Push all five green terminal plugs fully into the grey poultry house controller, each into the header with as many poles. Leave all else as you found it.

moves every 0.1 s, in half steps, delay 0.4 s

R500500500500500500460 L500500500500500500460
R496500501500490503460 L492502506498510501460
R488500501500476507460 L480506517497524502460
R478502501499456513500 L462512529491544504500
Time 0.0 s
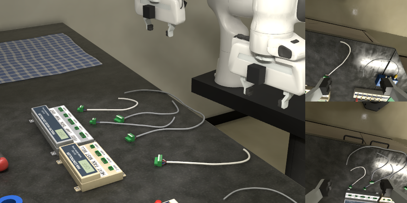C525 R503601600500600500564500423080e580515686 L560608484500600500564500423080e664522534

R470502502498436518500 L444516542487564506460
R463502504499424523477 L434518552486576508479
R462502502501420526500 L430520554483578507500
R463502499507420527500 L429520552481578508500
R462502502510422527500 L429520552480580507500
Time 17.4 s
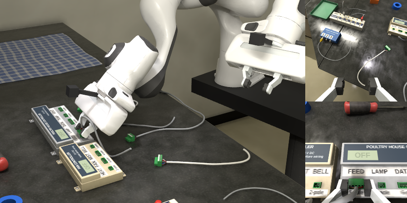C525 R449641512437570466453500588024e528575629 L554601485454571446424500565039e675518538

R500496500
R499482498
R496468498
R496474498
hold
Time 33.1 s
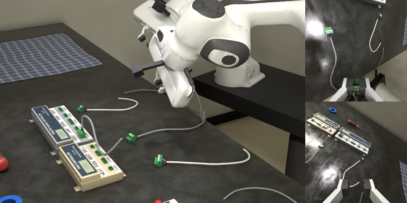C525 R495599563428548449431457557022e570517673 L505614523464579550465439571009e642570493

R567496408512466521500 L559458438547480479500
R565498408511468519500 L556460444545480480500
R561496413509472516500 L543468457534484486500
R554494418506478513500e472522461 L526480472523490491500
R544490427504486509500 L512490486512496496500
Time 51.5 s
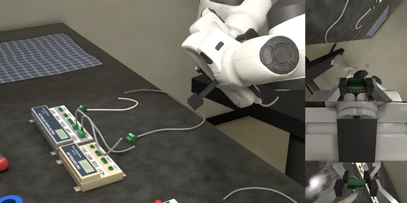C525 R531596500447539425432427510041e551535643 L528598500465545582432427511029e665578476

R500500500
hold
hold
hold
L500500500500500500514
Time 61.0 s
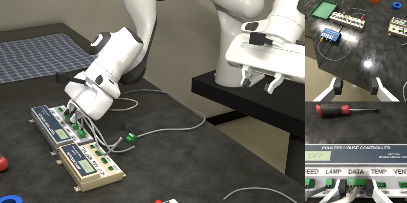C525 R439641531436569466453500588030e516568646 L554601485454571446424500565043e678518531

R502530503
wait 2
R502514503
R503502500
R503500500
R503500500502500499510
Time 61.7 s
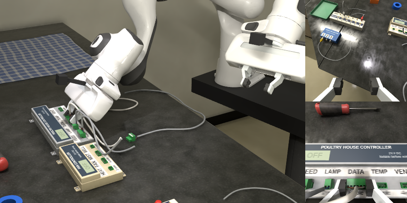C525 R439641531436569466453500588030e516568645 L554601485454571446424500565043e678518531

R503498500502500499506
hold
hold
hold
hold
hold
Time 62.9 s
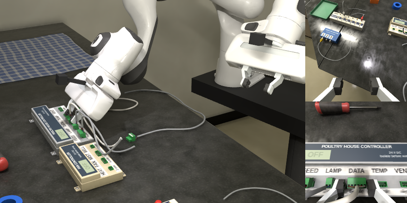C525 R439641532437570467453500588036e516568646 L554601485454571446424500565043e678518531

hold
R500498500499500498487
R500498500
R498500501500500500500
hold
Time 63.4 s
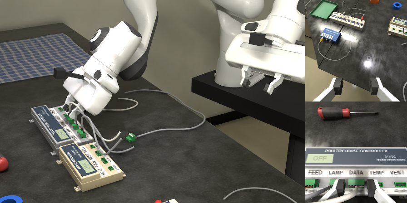C525 R438637531437571467453500588036e517566646 L554601485454571446424500565043e678518531

hold
hold
hold
R500504500
R500510500
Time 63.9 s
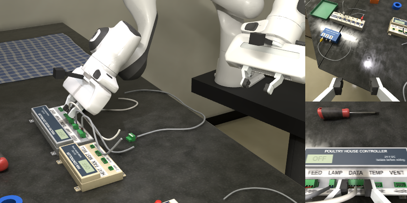C525 R438637531438571467453500588023e517566646 L554601485454571446424500565043e678518531

R502516499
R501518502
R501524502
R502530503
R504532502e493516500
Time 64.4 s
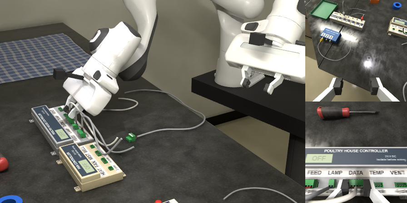C525 R438638531438571466453500588023e517567646 L554601485454571446424500565043e678518531

R505536504
R505536504
R505534504
hold
hold
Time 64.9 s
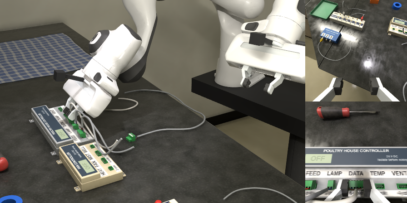C525 R438639531437570466453500588023e516568646 L554601485454571446424500565043e678518531

R504518502
R503502500502500496515
R508494504
R516484508
R530472515
R542460524502502499495
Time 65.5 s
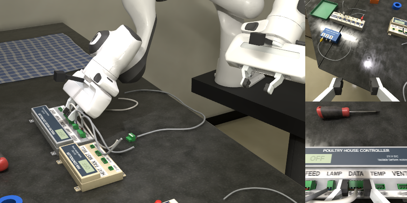C525 R438639531437570466453500588023e516568646 L554601485454571446424500565043e678518531

R550452540502508496500
R552454556503518490500
R527474574505534482500
R500496583507550475500e512466531
R482518586508556470500e499488523
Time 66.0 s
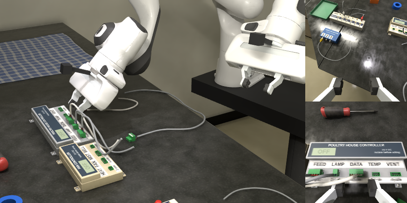C525 R445632535437571467454500589038e520554651 L554601485454571446424500565043e678519531

R480528575508550473500
R481540550505534482500
R484550526503518490500
R486544512
R492528503
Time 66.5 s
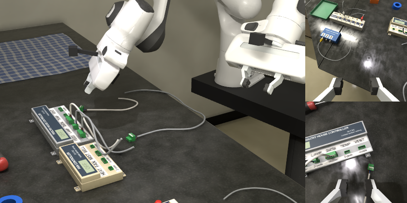C525 R448629556445583494492502600026e524545658 L554601485454571446424500565043e678518531

R497512500500500500500
hold
hold
hold
R496508501
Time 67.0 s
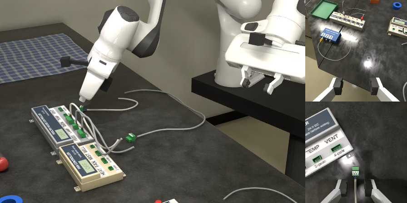C525 R445639561450587502504500600026e521550657 L554601485454571446424500565043e678518531

R490518500
R486526500
R483528500
R486524500
R488516501
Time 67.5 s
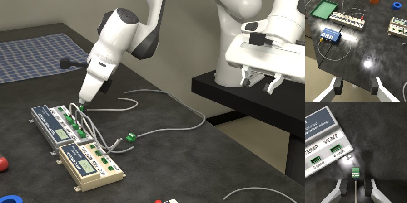C525 R444641561450587502504500600026e520551656 L554601485454571446424500565043e678518531

R496506501
R500502500
R500500500500500500474
R500500500
hold
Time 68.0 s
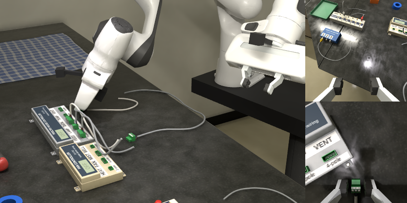C525 R441647562450587502504500600026e518555655 L554601485454571446424500565043e678518531

hold
hold
hold
hold
hold
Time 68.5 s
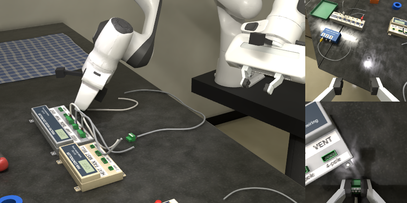C525 R441647562450587502504500600014e518555655 L554601485454571446424500565043e678518531

R500480500
R500458500
R505428497
R515416494e519462516
R544426479
R569454463
R589482452
R593496454 L500500500
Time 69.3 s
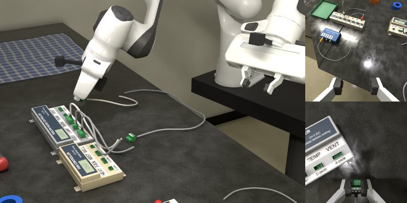C525 R442633561450587502504500600014e521549658 L554601485454571446424500565043e678518531

R591510455
R580522458
R555540471
R527554486
R508562497e482526488
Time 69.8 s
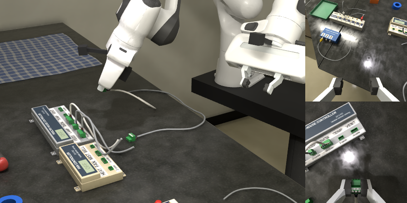C525 R465627550450587502505500600014e529542653 L554601485454571446424500565043e678518531

R502560499500498500500
R500546500
R500530500
R500518500
R500512500
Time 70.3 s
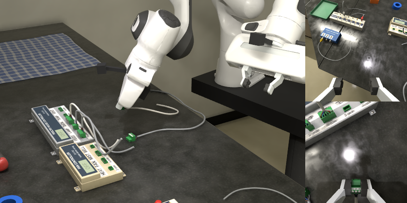C525 R473642546450587502504500600014e528548648 L554601485454571446424500565043e678518531

R500504500
hold
hold
R500500500500500500513
hold
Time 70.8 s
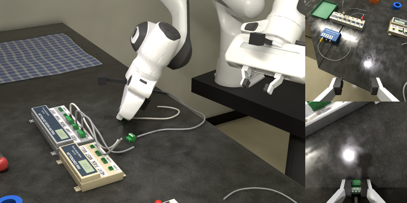C525 R473647545450587502504500600014e527550647 L554601485454571446424500565043e678518531

hold
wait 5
R504492499
R510482500
R520462503
R524444510498498501500
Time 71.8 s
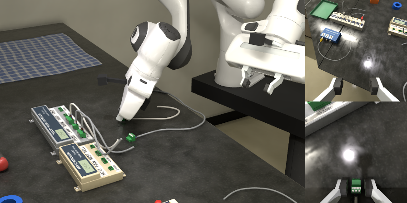C525 R473647545450587502504500600027e527550647 L554601485454571446424500565043e678518531

R519434531499494506500 L493502507500504500483
R502434562500488507500 L478508518502508499500
R487440585500484510500 L458516534502514496500
R480444593498484511500 L436522552502522496500
R481444591500484510500 L423528564502526496500e459546421
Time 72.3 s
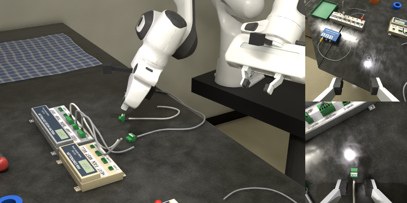C525 R478635549448585500502501600027e532541652 L554602485454571447425500566043e678519530

R478444594500484510500 L418530565503528493500e448552429
R478444594498484511500 L420530566503528493500e441554444
R476446595498484511500 L421530568502528496500e438556458
R478446594501484512500 L421530568502528496500e434560468
R477446592501484512500 L418530568504528495500
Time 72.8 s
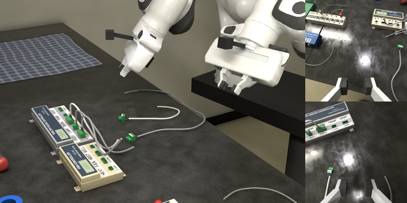C525 R473618573440579490485502599027e549523669 L536608499448574458439502580026e670529511

R480452580499486508500 L419528569505530497500
R486468556499490506500 L420528566502530496500
R492482530501496504500 L420528566502528496500
R496494512 L420528566503528498500e431576510
R498498504500500500500 L420526566503528498500e432580518
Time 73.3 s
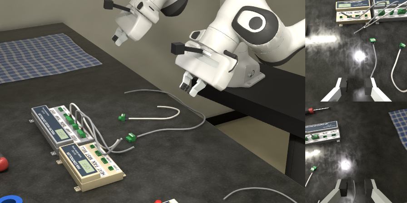C525 R468604597434572479470501595027e570516676 L514617517444579476463503593026e651546503

L420528566502526496500e431580534
L421530565502526496500
L428536558503524498500
L443542540502516499500
L461550525501508502500
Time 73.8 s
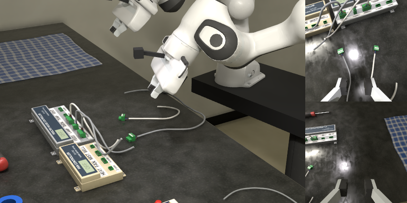C525 R466601602433571477468500595027e573516677 L492625536444583493490502599026e631567507

L476544507500504503500
L486534500
R500500500 L493514500
L499506498
L499500496
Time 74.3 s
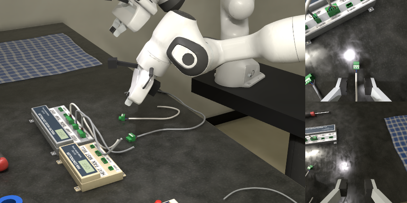C525 R467601602433571477468500595027e573516677 L478637545447584502504500600026e620585520

hold
hold
hold
L493508500
L488516501500500497500
L485528503
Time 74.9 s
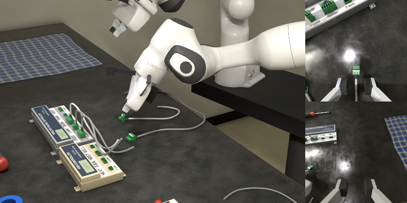C525 R467601602433571477468500595027e573516677 L477639545446584502504500600026e619586521

L482528503
L484526502
L488518501
hold
hold
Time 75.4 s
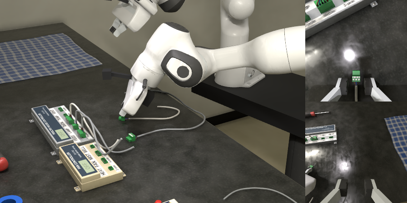C525 R467601601433571477468500595027e573516677 L474644546447585503505500600026e617592527

hold
hold
hold
L500500500500500500474
hold
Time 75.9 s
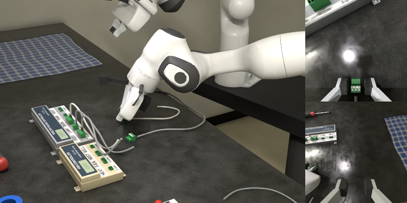C525 R467601602433571477468500595027e573516677 L473647546447585502504500600026e616595530

hold
hold
hold
hold
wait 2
R511500485503494505500 L504482499
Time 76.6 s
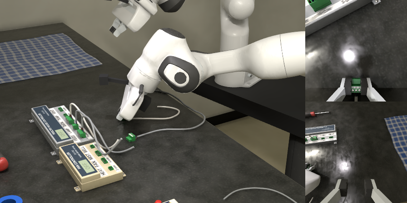C525 R467601601433571477468500595027e573516677 L473647546447585502504500600014e616595530

R526498464505486511500 L512460499502500499500
R543496440509476516500 L523432491505498497500
R555496425512470521500 L537420483514494492500e528442439
R562496415513466522500 L549424465528488488500
R564496411513464525500 L559442451540484484500
R563498412513464525500 L562454446547482479500
R564496411513466522500 L564460445548480478500
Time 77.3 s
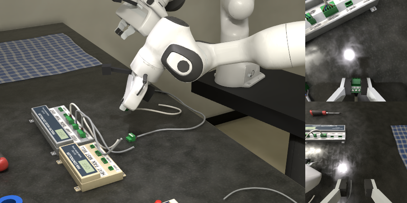C525 R475601589429564470453489588027e574516675 L478634544448585504501496600014e620584520

R565494412513466522500 L562460446548480478500
R564496413512464524500 L561460447548480478500
R564496413512464524500 L561460445548480478500e553508440
R565496412512466524500 L561460445547480479500e555514442
R567496411512466524500e454512483 L561460445548480478500
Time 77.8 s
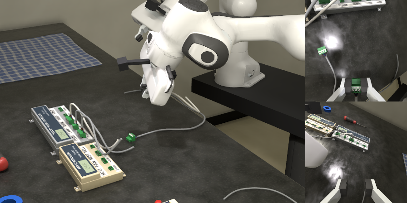C525 R493599565428552453432465565027e571517672 L494621530459586531479458588014e633577500

R564496413512464524500 L560458446548480478500
R561494413512466524500 L561460445548480481500
R565496412512468524500 L561460445548480481500
R559494417510472517500 L560460443548480478500
R549494424506478513500 L555460449545482480500
